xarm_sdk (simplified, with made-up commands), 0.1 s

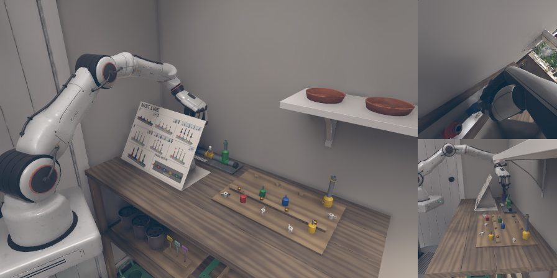R 749 292 152, 1 1 -100, 67 -74 -1, 5, tips 20 51 176, 34 77 178, 8 77 178, -14 61 80, -31 59 72. Base. Camera 110 -727 639, 52 74 -41, 82 -57 2
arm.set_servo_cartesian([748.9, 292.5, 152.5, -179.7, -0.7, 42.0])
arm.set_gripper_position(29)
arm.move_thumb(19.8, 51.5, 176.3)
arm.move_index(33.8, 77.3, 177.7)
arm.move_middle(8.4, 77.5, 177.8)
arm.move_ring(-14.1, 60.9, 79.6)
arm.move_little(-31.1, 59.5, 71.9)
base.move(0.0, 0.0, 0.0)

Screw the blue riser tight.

arm.set_servo_cartesian([749.8, 293.3, 152.1, -180.1, 0.0, 38.0])
arm.set_gripper_position(0)
arm.move_thumb(24.7, 66.1, 172.0)
arm.move_index(31.9, 72.5, 175.6)
arm.move_middle(8.1, 71.4, 175.0)
arm.move_ring(-14.3, 60.6, 79.7)
arm.move_little(-30.5, 59.5, 71.8)
base.move(0.0, -0.1, 0.0)
